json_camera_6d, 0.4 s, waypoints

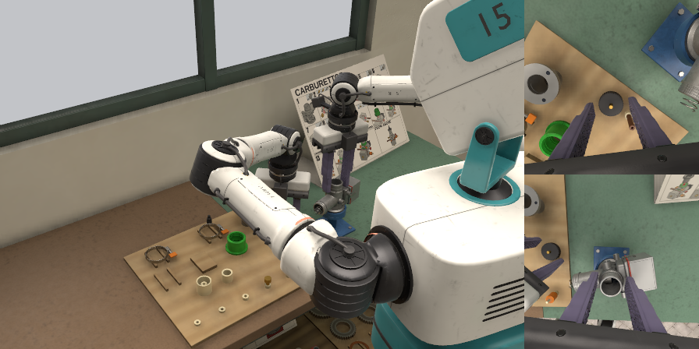R 184 23 1367, -1 83 56, 88 -26 40, 44. L 47 139 1369, -1 84 55, 99 9 -13, 56. Base. Camera 914, 1 -83 -55
{"right": {"position": [0.184, 0.023, 1.367], "rotation": [-0.481, -0.491, 0.726, 0.877, -0.261, 0.404], "gripper": 0.044}, "left": {"position": [0.047, 0.139, 1.369], "rotation": [0.154, -0.538, 0.828, 0.988, 0.089, -0.126], "gripper": 0.056}, "base": [0.000, 0.000, 0.000]}

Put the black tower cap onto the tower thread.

{"right": {"position": [0.184, 0.023, 1.367], "rotation": [-0.481, -0.492, 0.726, 0.877, -0.261, 0.404], "gripper": 0.044}, "left": {"position": [0.047, 0.153, 1.378], "rotation": [0.154, -0.545, 0.824, 0.988, 0.085, -0.128], "gripper": 0.056}, "base": [0.000, 0.000, 0.000]}
